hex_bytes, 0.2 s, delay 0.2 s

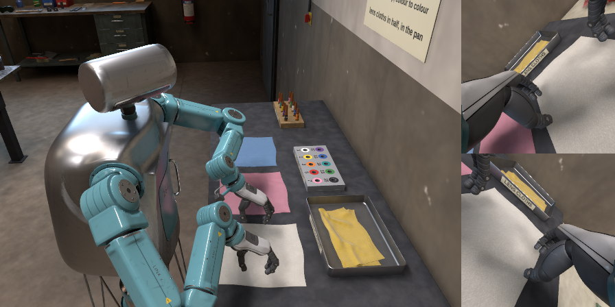R 49 798 693, 0 100 0, 100 0 -4, 48, tips 15 15 125, 21 78 125, 4 78 125. L 58 799 886, 0 100 0, -100 0 3, 48, tips 15 -15 124, 21 -78 125, 4 -79 125. Base. Camera 846, -1 52 85, 100 3 0

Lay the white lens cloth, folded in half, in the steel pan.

8017FE81A8008008007FA8008008008008008008008008007FE7FC81480080080080C800800800800800800800800800800800800
